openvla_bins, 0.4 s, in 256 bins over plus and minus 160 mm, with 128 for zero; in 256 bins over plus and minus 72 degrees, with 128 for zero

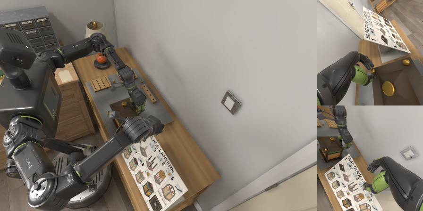R -43 116 794, -8 61 79, 51 -66 56, 41, tips 15 19 124, 24 75 126, 6 75 125, -10 41 66, -22 39 59. L -128 22 1139, -7 61 79, -71 -59 39, 20, tips 16 -30 124, 24 -65 125, 6 -64 125, -10 -40 66, -21 -39 59. Base. Camera 1130, 8 -62 -78

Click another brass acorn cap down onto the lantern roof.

128 128 128 128 128 128 110 128 128 128 128 128 128 128 128 128 128 128 128 128 128 128 129 124 124 128 128 128 50 127 128 128 128 128 128 128 128 128 128 128 128 128 128 128 128 128 128
